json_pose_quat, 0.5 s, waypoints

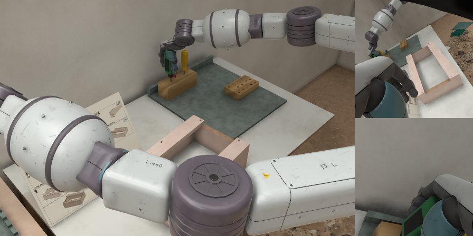R 993 -341 161, 1 -3 -100, 83 -55 2, 55, tips 15 20 152, 34 93 155, 9 98 154. L 749 475 407, 0 0 -100, 8 100 0, 51, tips 21 -22 153, 30 -93 155, 6 -93 155. Base. Camera 190 902 1078, 40 -66 -63, -85 -52 0
{"right": {"position": [0.993, -0.341, 0.161], "rotation": [0.015, 0.881, 0.473, -0.005], "gripper": 0.055, "thumb": [0.015, 0.020, 0.152], "index": [0.034, 0.093, 0.155], "middle": [0.009, 0.098, 0.154]}, "left": {"position": [0.749, 0.475, 0.407], "rotation": [0.002, 0.041, 0.999, 0.002], "gripper": 0.051, "thumb": [0.021, -0.022, 0.153], "index": [0.030, -0.093, 0.155], "middle": [0.006, -0.093, 0.155]}, "base": [0.000, 0.000, 0.000]}

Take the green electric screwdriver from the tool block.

{"right": {"position": [0.985, -0.344, 0.291], "rotation": [0.005, 0.834, 0.552, -0.002], "gripper": 0.069, "thumb": [0.021, 0.014, 0.153], "index": [0.034, 0.102, 0.155], "middle": [0.009, 0.102, 0.154]}, "left": {"position": [0.749, 0.474, 0.407], "middle": [0.005, -0.093, 0.155]}}
